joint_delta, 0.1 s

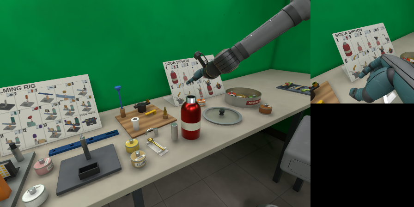R joints -41 15 -12 114 98 -43 1, 556 132 221, 74 26 -62, 33 -94 0, 16, tips 13 20 104, 13 60 106, 5 36 62. Torso joints 509. Base. Camera 140 670 415, 72 -57 -40, -64 -76 -8

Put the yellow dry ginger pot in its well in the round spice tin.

R470556540421528479478501t500501500i500500500m500500500
